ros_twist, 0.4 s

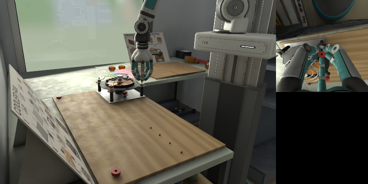R 298 -311 939, 0 0 -100, 98 20 0, 19, tips 0 -18 146, 16 -6 146, 11 14 146, -10 14 146, -16 -6 146. Base. Camera 1072 445 1243, -66 -67 -33, -71 70 1

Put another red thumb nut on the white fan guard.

twist: {linear: {x: 0.001, y: 0.000, z: -0.012}, angular: {x: 0.00, y: 0.00, z: 0.00}}
gripper: {position: 0.004}
thumb: {thumb_x: 0.000, thumb_y: 0.000, thumb_z: 0.000}
index: {index_x: 0.000, index_y: 0.000, index_z: 0.000}
middle: {middle_x: 0.000, middle_y: 0.000, middle_z: 0.000}
ring: {ring_x: -0.002, ring_y: 0.002, ring_z: 0.001}
little: {little_x: 0.000, little_y: 0.000, little_z: 0.000}
cmd_vel: {linear: {x: 0.000, y: 0.000}, angular: {z: 0.000}}
